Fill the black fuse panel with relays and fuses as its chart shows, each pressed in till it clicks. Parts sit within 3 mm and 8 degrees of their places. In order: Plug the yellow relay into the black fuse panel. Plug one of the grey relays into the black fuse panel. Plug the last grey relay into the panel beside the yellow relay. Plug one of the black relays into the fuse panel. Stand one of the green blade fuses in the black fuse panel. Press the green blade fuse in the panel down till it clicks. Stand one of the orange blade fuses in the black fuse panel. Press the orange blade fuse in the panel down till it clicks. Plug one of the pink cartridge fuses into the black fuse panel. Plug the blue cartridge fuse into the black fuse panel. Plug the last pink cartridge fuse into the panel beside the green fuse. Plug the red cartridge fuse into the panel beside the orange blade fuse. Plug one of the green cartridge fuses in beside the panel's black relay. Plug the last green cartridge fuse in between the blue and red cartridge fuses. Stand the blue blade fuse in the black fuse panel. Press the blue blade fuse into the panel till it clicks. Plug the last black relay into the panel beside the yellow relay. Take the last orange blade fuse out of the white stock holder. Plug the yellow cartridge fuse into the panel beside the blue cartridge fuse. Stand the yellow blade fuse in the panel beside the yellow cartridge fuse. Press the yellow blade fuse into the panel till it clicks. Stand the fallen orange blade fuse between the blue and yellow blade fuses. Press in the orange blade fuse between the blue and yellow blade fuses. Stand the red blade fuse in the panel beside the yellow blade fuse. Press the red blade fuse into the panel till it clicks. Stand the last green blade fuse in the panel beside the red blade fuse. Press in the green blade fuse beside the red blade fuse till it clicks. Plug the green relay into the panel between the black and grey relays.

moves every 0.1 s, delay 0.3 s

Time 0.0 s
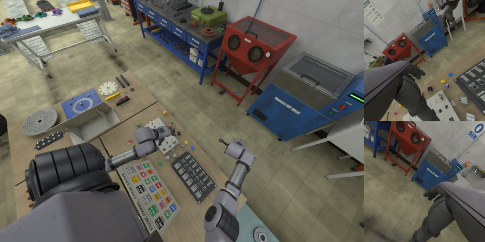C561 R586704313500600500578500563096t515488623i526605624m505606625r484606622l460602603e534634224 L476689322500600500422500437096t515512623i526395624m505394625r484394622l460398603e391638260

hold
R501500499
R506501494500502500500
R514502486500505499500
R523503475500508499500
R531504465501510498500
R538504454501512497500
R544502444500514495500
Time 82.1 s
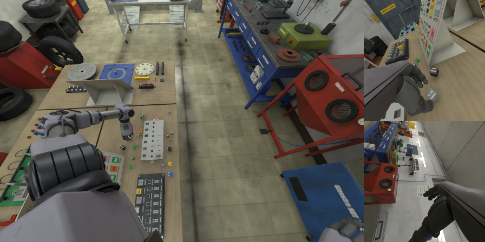C561 R625624215595530498518448584096t515488623i526605624m505606625r484606622l460602603e550623116 L395711337482598506476490596040t515480624i523425626m505426625r489460566l473463559e378608305

L500498500499485492500
L500499499499488493500
L500499500500492495500
hold
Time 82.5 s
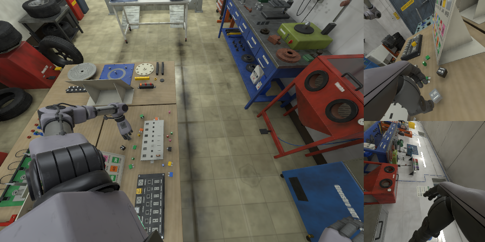C561 R625624215595530498518448584096t515488623i526605624m505606625r484606622l460602603e550623116 L395710337494600501453497588040t515481624i523426625m505426625r489460566l473463559e378602308

hold
hold
hold
hold
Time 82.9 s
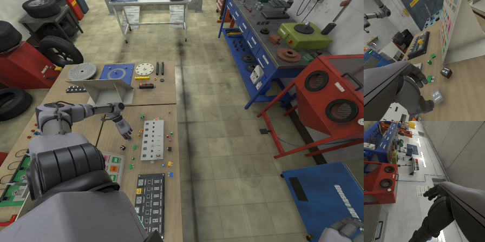C561 R625624215595530498519448584096t515488623i526605624m505606625r484606622l460602603e550623116 L395710337500600500445500583040t515481624i523426625m505426625r489460566l473463559e377600309

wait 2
L497509499
L494519498499499500500
L495524497
L499522498
L500518500
L500514500
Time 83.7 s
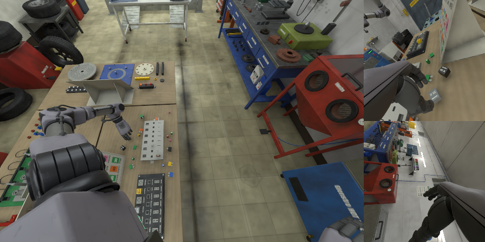C561 R625624215595530498519449584096t515488623i526605624m505606625r484606622l460602603e550623116 L394714336500600500444500583040t515481624i523426625m505426625r489460566l473463559e378606306

L500509500
L500505500
hold
hold
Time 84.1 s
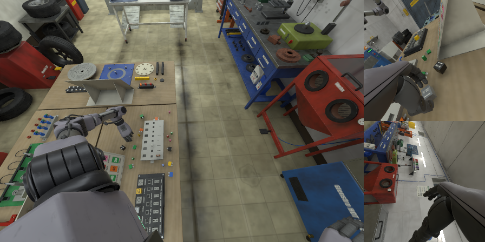C561 R625624215595530497519449584096t515488623i526605624m505606625r484606622l460602603e550623116 L394722336500600499444501583040t515481624i523426625m505426625r489460566l473463559e383616303

Lt500499500m500501500
Lt500495500i500504500m500505500
hold
Lt500496500i500504500m500505500
Lt500497500i500504500m500505500
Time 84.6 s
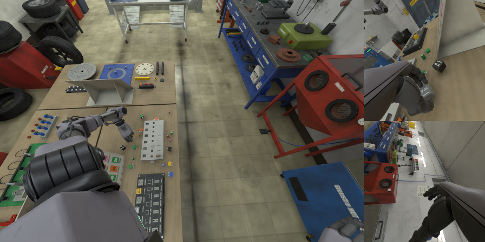C561 R625624215595530498519448584096t515488623i526605624m505606625r484606622l460602603e550623116 L394723336500600499444500583039t515480624i523426625m505426625r489460566l473463559e384618302

Lt500497500m500504500
Lt500496500i500503500m500505500
Lt500501500i500503500m500499500
Li500504500m500499500
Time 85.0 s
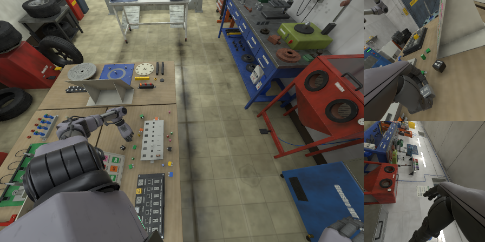C561 R625624215595530498519449584096t515488623i526605624m505606625r484606622l460602603e550623116 L394723336500600499444500583028t515475624i522431625m505433625r489460566l473463559e384618302

Lt500495499i500501500m500503499
Lt501482496i500504499m500509497r500500497l500499499
Lt503473491i499509497m500513495l500500497
Lt503472490i499513496m500514494r500500497
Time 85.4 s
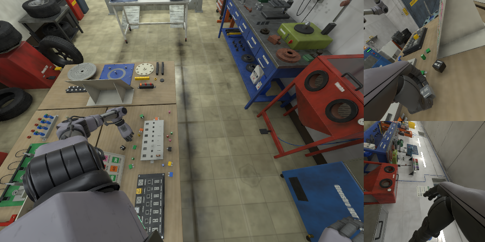C561 R625624215595530498519449584096t515488623i526605624m505606625r484606622l460602603e550623116 L394723336500600499444500583027t515476624i522434625m505433625r489460566l473463559e384618302

L500499500m500515494r500500497l500500498
L500496500i499514496r500500497l500500498
L500486501r500500497l500500498
L500475501r500500497l500500498
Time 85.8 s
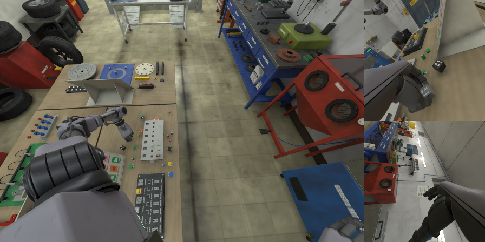C561 R625624215595530498519448584096t515488623i526605624m505606625r484606622l460602603e550623116 L394723336500600499444500583022t515471624i522434625m505435625r489460563l473463556e384618302

L504468498500499500500
L512469492499498501500i499513496r500499497l500499498
L528480481498495503500
L541491472498491504500
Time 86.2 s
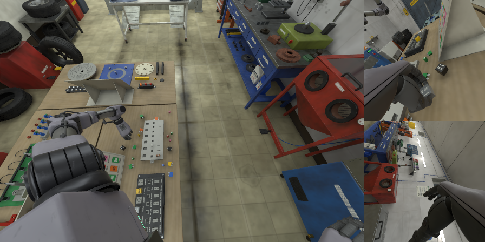C561 R625624215595530498518448584096t515488623i526605624m505606625r484606622l460602603e550623116 L394716336499600500444500583022t515472624i522434625m505435625r489460559l473462554e380611304

L548498465498489504500r500499499l500499499
L545501466499489504500
L546501465500488503500
L544500464500488501500r500499500l500499499
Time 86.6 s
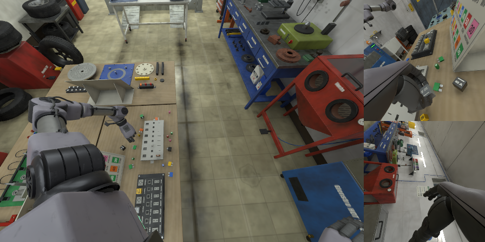C561 R625624215595530498519448584096t515488623i526605624m505606625r484606622l460602603e550623116 L404709329495600498438498579022t515472624i522434625m505435625r488459557l473462552e376594310

L542497463501487500500
L542495462501486499500
L542492461501484497500
L541489460502483496500
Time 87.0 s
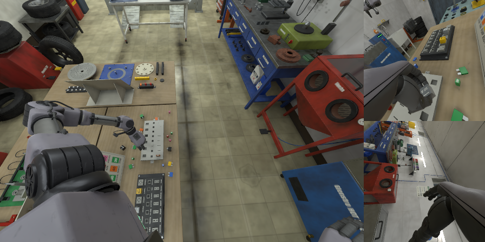C561 R625624215595530497519448584096t515488623i526605624m505606625r484606622l460602603e550623116 L425709312491599496425495566022t515472624i522434625m505435625r488458556l472460551e373595307

L537485461502483496500
L536482462503483496500
L531482468503484496500
L524484474502486497500
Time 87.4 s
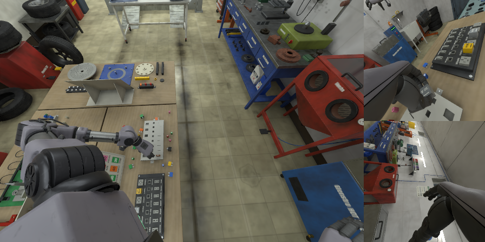C561 R625624215595530498519448584096t515488623i526605624m505606625r484606622l460602603e550623116 L442705296495600497412497547022t515472624i522434625m505435625r488457556l472460551e368602292

L513491487501492498500
L505497496501497499500
hold
hold
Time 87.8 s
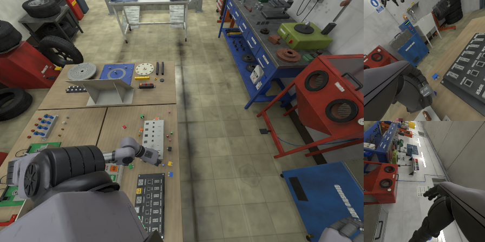C561 R625624215595530498519449584096t515488623i526605624m505606625r484606622l460602603e550623116 L454698284500600499404500527022t515472624i522434625m505435625r488457556l472460551e366614264

B499499501
B497497510
B492493526
B487489543
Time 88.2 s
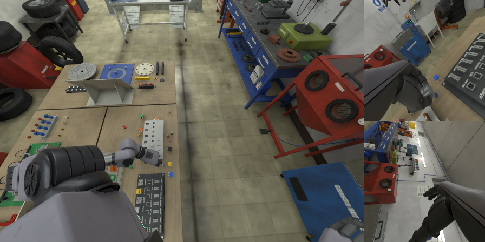C561 R625624215595530498519448584096t515488623i526605624m505606625r484606622l460602603e550623116 L455698283500600500403500526022t515472624i522434625m505435625r488457556l472460551e366615259

L499500498 B483485556
B481482564
B481482566
B482483562
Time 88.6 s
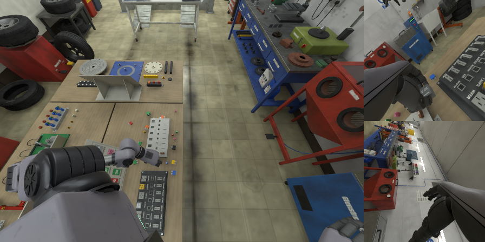C560 R627623217595530497519448584096t515488623i526605624m505606625r484606622l460602603e551622119 L457697286500600500404500526022t515472624i522434625m505435625r488457556l472460551e369614263

B484486553
B489490538
B495495519
hold
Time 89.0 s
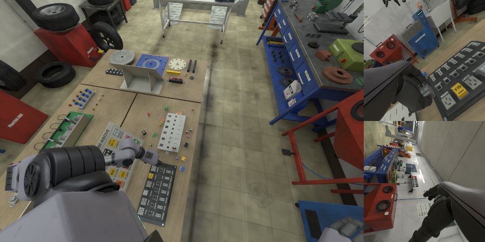C560 R628623217595530497519449584096t515488623i526605624m505606625r484606622l460602603e553622119 L458696286500600500404500526022t515472624i522434625m505435625r488457556l472460551e370614262

hold
hold
hold
L501509500499503500500
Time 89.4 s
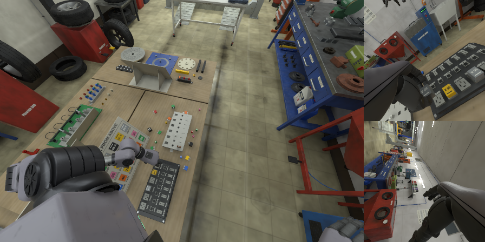C560 R629621217595530496519449584096t515488623i526605624m505606625r484606622l460602603e553620119 L459695287500600500404500527022t515472624i522434625m505435625r488457556l472460551e371612263

L502518501498505499500
L504522501497504499500
L502521501498503499500
L501517500
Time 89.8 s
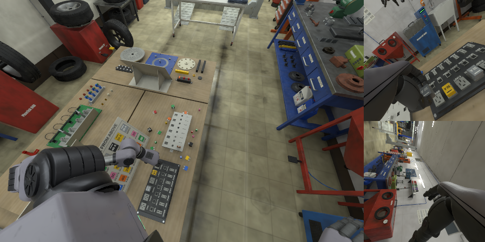C560 R629621217595530497519449584096t515488623i526605624m505606625r484606622l460602603e553620119 L459697287500600499404501529022t515472624i522434625m505435625r488457556l472460551e372613263

L500513500
L500510500
L500508500
L500504500
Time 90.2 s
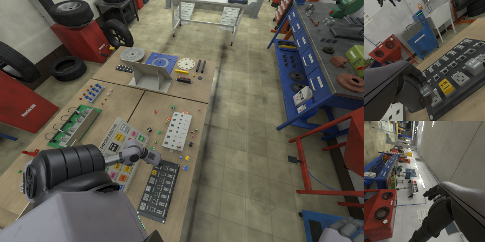C560 R629621217595530497519449584096t515488623i526605624m505606625r484606622l460602603e553620119 L460705287502600497406503533022t515472624i522434625m505435625r488457556l472460551e376620261

hold
hold
L500500500
hold
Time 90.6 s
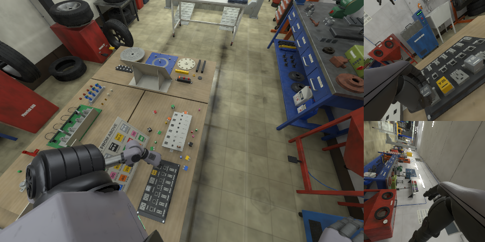C560 R629621217595530497519448584096t515488623i526605624m505606625r484606622l460602603e553620119 L460708287502600497406503533022t515472624i522434625m505435625r488457556l472460551e378622260

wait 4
L500500501
hold
hold
hold
L500501500
L500502500501501500500
L500503500
L500504500
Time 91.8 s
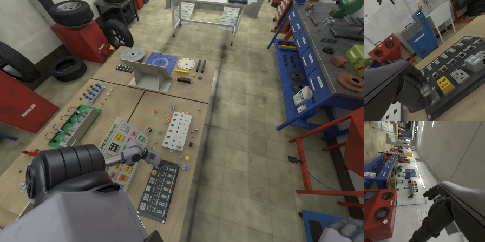C560 R629621217595530497519449584096t515488623i526605624m505606625r484606622l460602603e553620119 L460708287501600497406502533022t515472624i522434625m505435625r488457556l472460551e378622260

L500505500
L500505500
L500504500
L499503500
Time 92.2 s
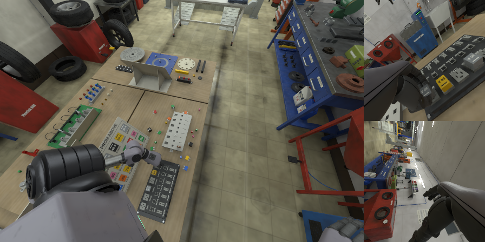C560 R629621217595530497519449584096t515488623i526605624m505606625r484606622l460602603e553620119 L460709287501600498406502533022t515472624i522434625m505435625r488457556l472460551e379623259

L499503500
Lt502474491i499514495
hold
hold
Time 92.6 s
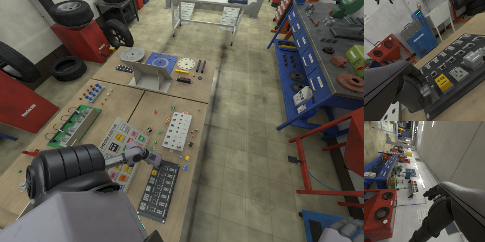C560 R629621217595530497519448584096t515488623i526605624m505606625r484606622l460602603e553620119 L460710287502600498406502533022t515472624i522434625m505435625r488457556l472460551e380624258

L499503500
L499504500
L498506499
L498507499
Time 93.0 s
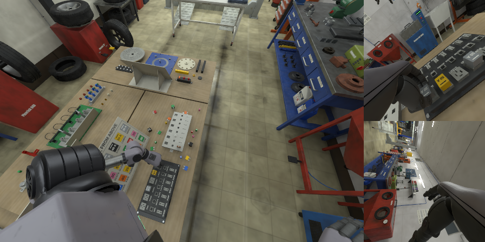C560 R629621217595530497519448584096t515488623i526605624m505606625r484606622l460602603e553620119 L460711287502600498406502533022t515472624i522434625m505435625r488457556l472460551e380624258

L498507499
L498508499500500501500
L498508499
L497508499
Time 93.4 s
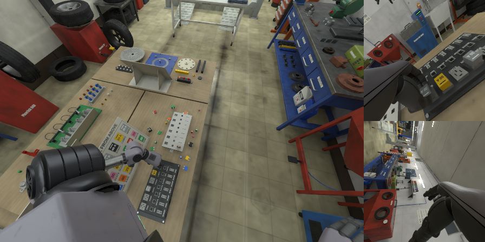C560 R629621217595530497519448584096t515488623i526605624m505606625r484606622l460602603e553620119 L460711287502600498406503533022t515472624i522435624m505435625r488457556l472460551e380624258

L497506499
hold
hold
L498504500t501487496i500507498m500508497
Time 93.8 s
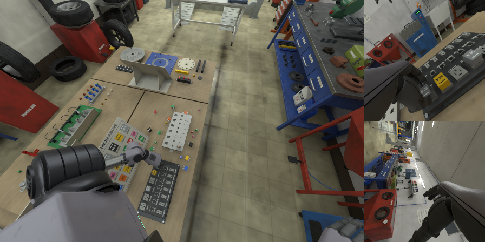C560 R629621217595530497519448584096t515488623i526605624m505606625r484606622l460602603e553620119 L460712287502600498406502533022t515472624i522434624m505435625r488457556l472460551e381625258

L499503500t500501500i500501500m500501500
L500502500i500499500m500499500
L500500500
Lt500499500i500499500m500499500
L500497500t500501500i500499500m500499500
L500487500t500504500i500495500m500495500
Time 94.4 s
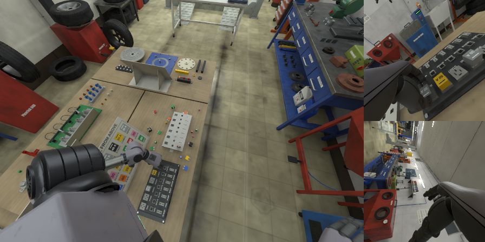C560 R629621217595530497519449584096t515488623i526605624m505606625r484606622l460602603e553620119 L460712287501600498406502533025t515474624i522433625m505434625r488457556l472460551e381625257

L500476503500501500500t500506500i501494500m500495500r500502504l500501504
L498474519500505501500t500504500r500501505
L497481536499511503500t500501500r500501505l500501504
L495492549499514503500t500502500i500498501m500497500r500501505l500501504
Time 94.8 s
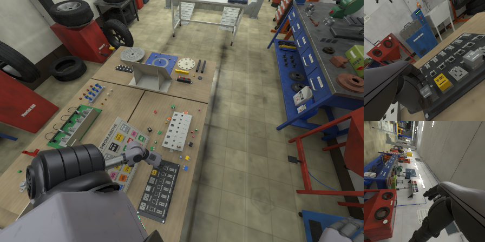C560 R629621217595530497519449584096t515488623i526605624m505606625r484606622l460602603e553620119 L460710287501600498406502533030t515476624i522431625m505432625r488457556l472460551e380624258

L491501555500515504500i500500501r500501505l500501504
L488506555500514503500l500501503
L487506556500514502500
L485505555500513501500l500500501
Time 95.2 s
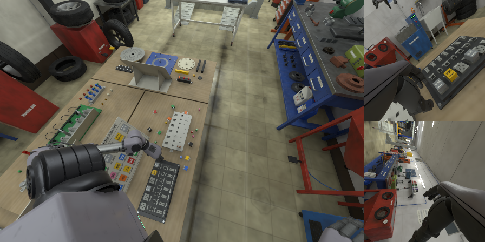C560 R629621217595530497519448584096t515488623i526605624m505606625r484606622l460602603e553620119 L459702300498600497411499546038t515480624i523426625m505427625r489459562l473461556e376615282

L483505555500513501500
L481505554500512500500
L479504553500511499500
L476503551500511498500i500499500
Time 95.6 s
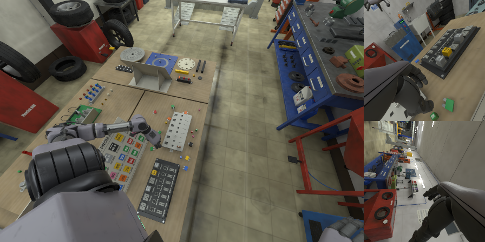C560 R629621217595530497519448584096t515488623i526605624m505606625r484606622l460602603e553620119 L453705323494600498422497563040t515481624i523426626m505425625r489460566l473462559e384614300

L477503547501510497500
L480503538501508497500
L485502527501506498500
L491502513501503499500
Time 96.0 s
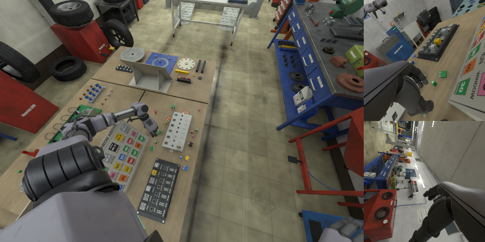C560 R629621217595530497519448584096t515488623i526605624m505606625r484606622l460602603e553620119 L445706346496600498434499575041t515481624i523426626m505425625r489460566l473462559e395618309

hold
L499501500
hold
hold
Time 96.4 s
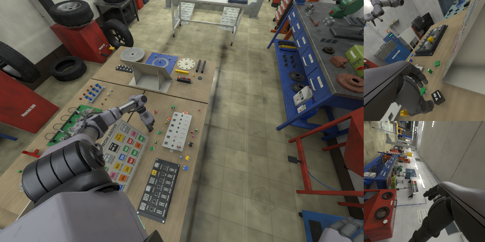C560 R629621217595530497519448584096t515488623i526605624m505606625r484606622l460602603e553620119 L439707358501600499440501580041t515481624i523425626m505425625r489460566l473462559e403620314

hold
hold
L498510498500498500500
L496520497501495500500
L497524498
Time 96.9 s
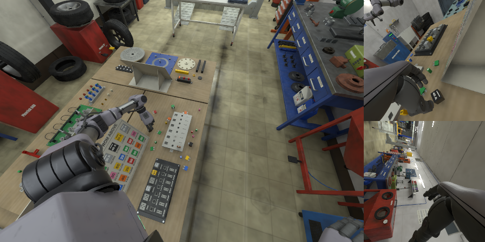C560 R629621217595530497519449584096t515488623i526605624m505606625r484606622l460602603e553620119 L438707358500600500440500580041t515481624i523425626m505425625r489460566l473462559e403620314

L498522500
L500518501
L500513500
L500509500500500501500
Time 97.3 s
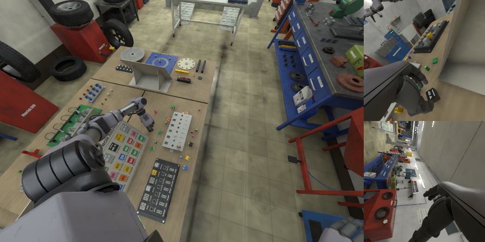C560 R629621217595530497519449584096t515488623i526605624m505606625r484606622l460602603e553620119 L437713357500600500437500578041t515481624i523425626m505425625r489460566l473462559e406623312

L500505500
L500502500
hold
L500500500t500498500i500503500m500502500
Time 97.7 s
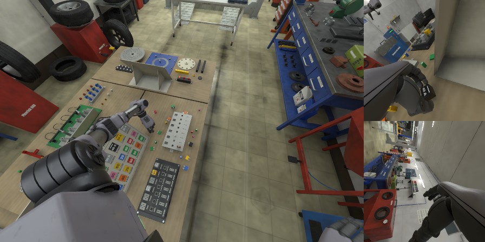C560 R629621217595530497519448584096t515488623i526605624m505606625r484606622l460602603e553620119 L437719357500600500437500578041t515481624i523425626m505425625r489460566l473462559e413627313

Lt500495500i499506500m500505500
Li499506500
Lt500496500i499506500m500505500
Lt500496500i499507500m500505500
Lt500496500i499507499m500505500
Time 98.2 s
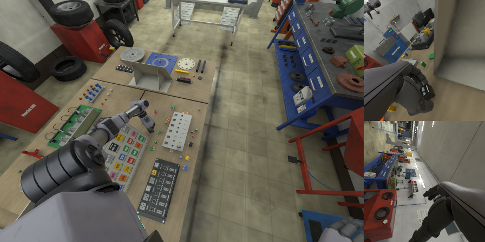C560 R629621217595530497519448584096t515488623i526605624m505606625r484606622l460602603e553620119 L437720357500600500437500578039t515480624i523427626m505426625r489460566l473462559e413627313

Lt500499500m500505500
Li500503500m500501500
Lt502487497i499507498m500504498r500500499l500500499
Lt503476493i499511496m500508496r500500497l500500497
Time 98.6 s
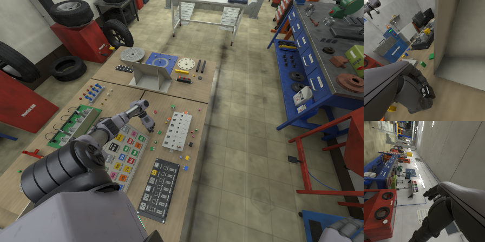C560 R629621217595530497519449584096t515488623i526605624m505606625r484606622l460602603e553620119 L437720357500600500437500578026t515475624i522435626m505433625r489460566l473462559e413627313

Lt503470490i499515495m500512495
L500499500i499515495r500500497l500500498
L500496500i499516495m500512495r500500497l500500498
L500486501l500500498
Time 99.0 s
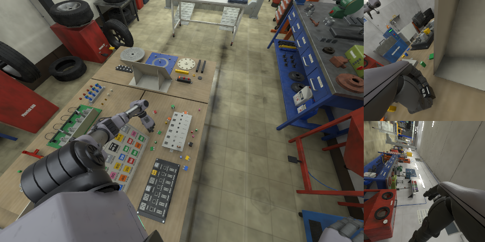C560 R629621217595530497519449584096t515488623i526605624m505606625r484606622l460602603e553620119 L437720357500600500437500578024t515475624i522437626m505435625r489460565l473462559e413627313

L499476501t504472490r500500497l500500498
L499464501
L500457500r500499497l500499498
L500456499
